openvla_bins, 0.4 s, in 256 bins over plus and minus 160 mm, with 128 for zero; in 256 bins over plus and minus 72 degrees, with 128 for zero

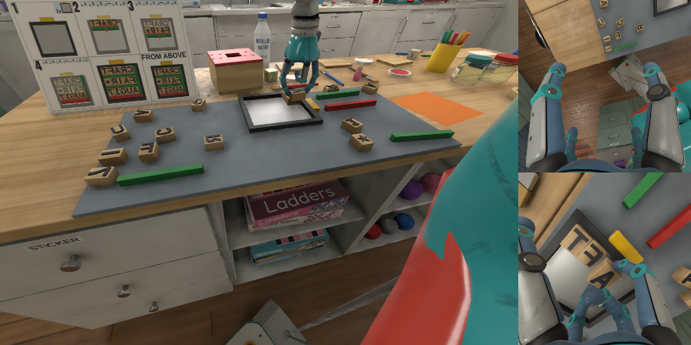R 107 -228 525, 3 70 72, 23 69 -68, 68, tips 0 -98 105, 24 0 125, 0 -17 79, -25 0 125. L -321 -317 -59, 0 71 70, 74 -47 47, 126, tips 0 73 123, 73 0 123, 0 -73 123, -73 0 123. Base. Head -42 45. Camera 274, 0 -71 -71

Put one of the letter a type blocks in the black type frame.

129 139 139 128 128 128 137 128 128 128 128 128 128 128 128 128 128 128 128 128 128 128 128 128 128 255 128 128 128 128 128 128 128 128 128 128 128 128 128 128 128 128 128
